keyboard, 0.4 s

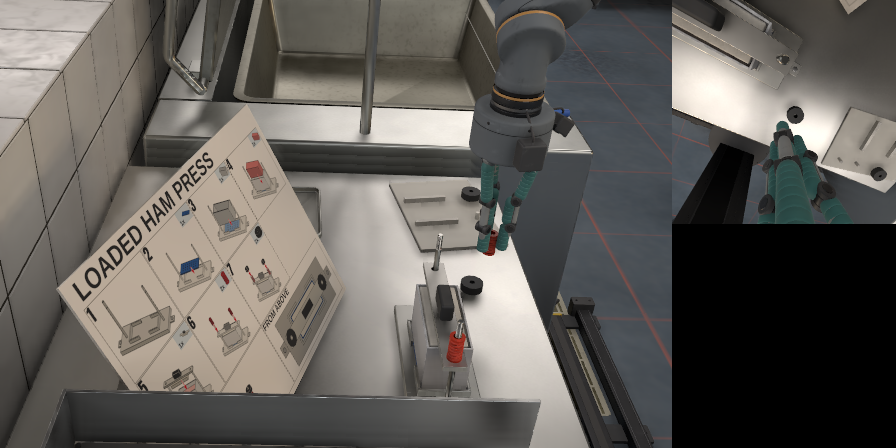R 244 592 904, 0 100 0, -95 0 31, 16. Base. Camera 706, 3 54 84, 100 -5 0

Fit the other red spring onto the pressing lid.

> a56 r62 s37 x4
